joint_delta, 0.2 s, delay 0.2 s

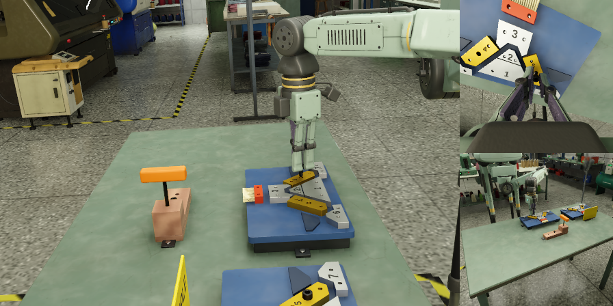R joints -87 107 78 132 -111 -87 -67, 551 104 83, 0 0 -100, 36 -93 -1, 10. Torso joints 603. Base. Camera 632 1030 446, 6 -94 -34, -100 -4 -7

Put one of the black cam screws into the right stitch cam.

R502491518508518509495490 B500500500
